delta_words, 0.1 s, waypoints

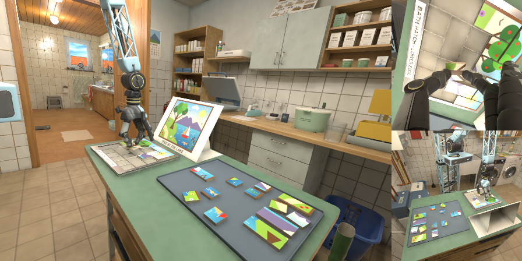R -272 293 810, 0 100 0, 43 0 90, 24, tips 0 -25 176, 30 106 171, 0 22 178, -30 98 175. Base. Camera 363, 2 26 97, 100 -8 0

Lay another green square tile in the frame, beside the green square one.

R left 40 down 10 away 66 cw 17 close 15t500507497i500502499m500487496r500500500 B500500500
